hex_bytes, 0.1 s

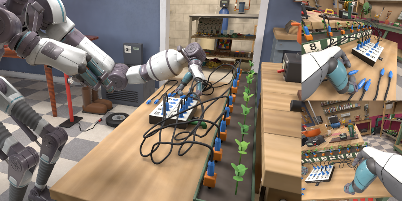R -148 213 662, 39 76 52, 81 -1 -59, 50, tips 21 9 154, 21 106 155, 9 55 93. L 143 408 1061, -53 77 -36, -55 0 83, 20, tips 24 -29 134, 25 -85 135, 8 -54 93. Base. Camera 409, 0 37 93, 100 0 0

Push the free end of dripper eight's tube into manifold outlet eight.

800800800800800800946800800800800800800800800800800800800800800800DC58017DB7F3800800800800800800800800800
